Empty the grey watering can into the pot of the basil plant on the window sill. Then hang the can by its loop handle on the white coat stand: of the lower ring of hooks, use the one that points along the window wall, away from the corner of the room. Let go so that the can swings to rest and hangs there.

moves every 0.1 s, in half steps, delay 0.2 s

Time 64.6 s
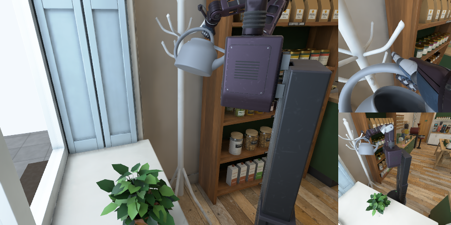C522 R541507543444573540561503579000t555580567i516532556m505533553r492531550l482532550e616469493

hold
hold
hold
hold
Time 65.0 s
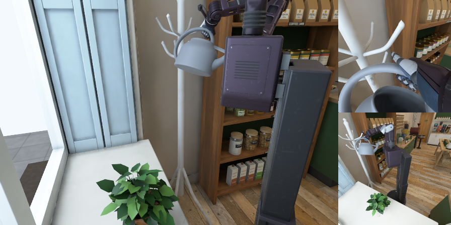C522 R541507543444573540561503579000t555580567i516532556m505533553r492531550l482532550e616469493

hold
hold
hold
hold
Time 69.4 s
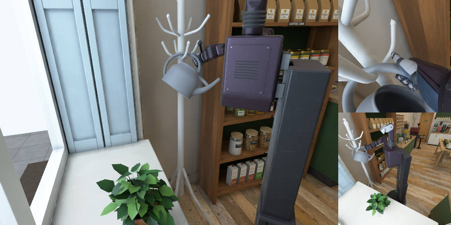C522 R529543568418542538545506589000t555580567i517532557m505533554r492531550l482532551e618508516

Ri501500494r499502495
hold
hold
hold
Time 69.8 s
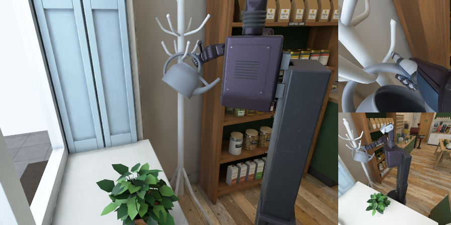C522 R529543568418542538545506589000t555580566i517532557m505533554r492532550l482532551e618508516

hold
hold
hold
hold
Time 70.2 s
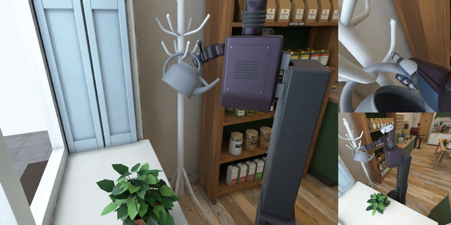C522 R529543568418542538545506589000t555580567i517532556m505533554r492531550l482532550e618508516

hold
hold
hold
hold
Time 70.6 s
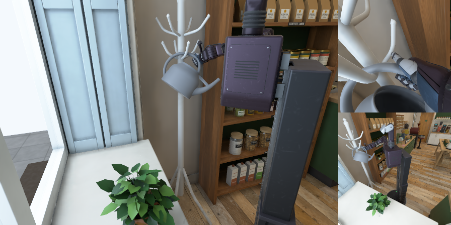C522 R529543568418542538545506589000t555580567i517532556m505533554r492531550l482532550e618508516

hold
hold
hold
hold
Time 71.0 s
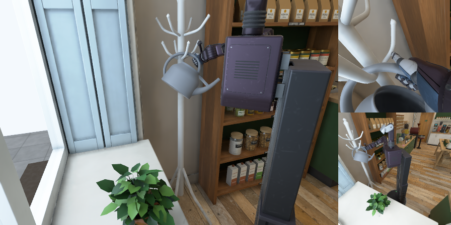C522 R529543568418542538545506589000t555580567i517532556m505533554r492531550l482532550e618508516

hold
hold
hold
hold
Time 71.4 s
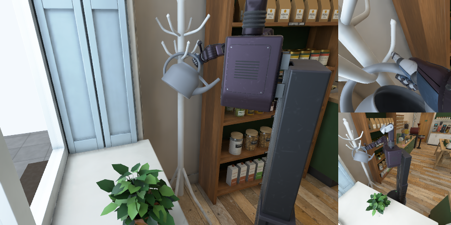C522 R529543568418542538545506589000t555580567i517532556m505533553r492531550l482532550e618508516

hold
hold
hold
hold
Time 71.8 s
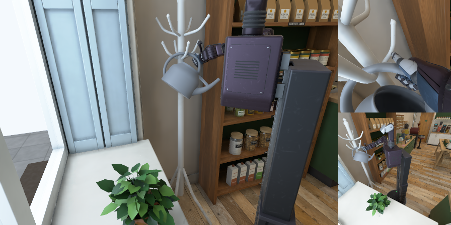C522 R529543568418542538545506589000t555580567i517532556m505533553r492531550l482532550e618508516

hold
hold
hold
hold
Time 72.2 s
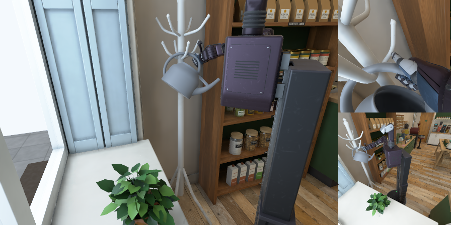C522 R529543568418542538545506589000t555580567i517532556m505533553r492531550l482532550e618508516

hold
hold
hold
Ri500505500m500503503r499502502l499501498
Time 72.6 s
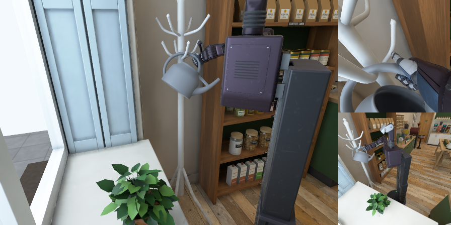C522 R529543568418542538545506589000t555580567i517532556m505533553r492531550l482532550e618508516

R499498496i501519518m499517524r498514523l493509511
Rt498501501i503548530m500558537r496551538l493534524
R499500499501500499500i503547525m500549532r497544533l497540522
Ri501522510m500523512r499520512l499521512
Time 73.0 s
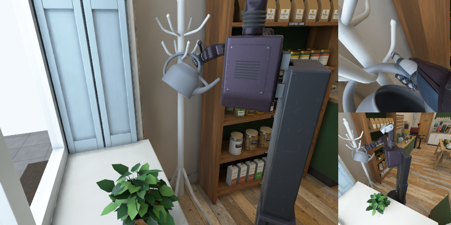C522 R529543568418542538544506589000t555580567i518536563m505537562r491534557l480533554e618508516

R499502499500500500500t500500499i500499501m500495500r501498500l498500501
Rt501500500i499491500m500490499r501493499
Rl499494500
R497498497i500497500m500498500
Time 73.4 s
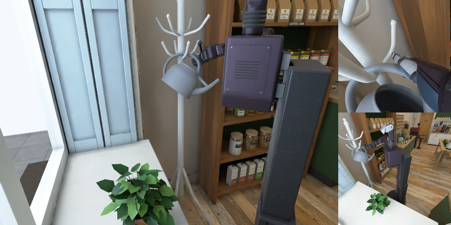C522 R529543568418542538544506589000t553581567i520573588m504576594r488568589l475563577e618508516

Rl500498500
hold
Rt500499500
hold
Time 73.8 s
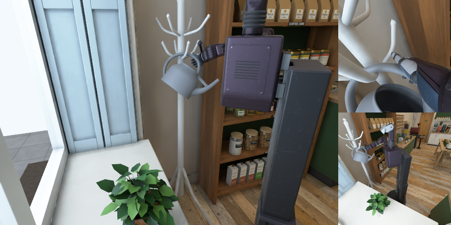C522 R529543568418542538544506589000t555580567i519568588m504571593r489566589l474558577e618508516

Rt500500499
hold
hold
hold
